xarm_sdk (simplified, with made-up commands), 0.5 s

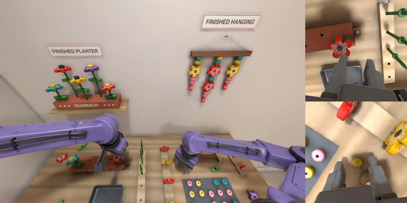R 314 -216 45, -8 11 -99, 83 56 0, 39. L 385 76 173, 7 -4 -100, -50 -86 0, 29. Base. Camera 135 -19 643, 78 -18 -60, -22 -97 0
right.set_servo_cartesian([313.6, -215.7, 45.2, -179.8, -8.0, 124.1])
right.set_gripper_position(352)
left.set_servo_cartesian([384.8, 76.0, 173.4, -179.8, -4.7, -30.2])
left.set_gripper_position(267)
base.move(0.0, 0.0, 0.0)

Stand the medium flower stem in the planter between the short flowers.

right.set_servo_cartesian([313.6, -216.2, 45.0, -179.9, -8.0, 124.1])
left.set_servo_cartesian([335.4, -5.6, 175.8, -179.9, -0.2, -26.1])
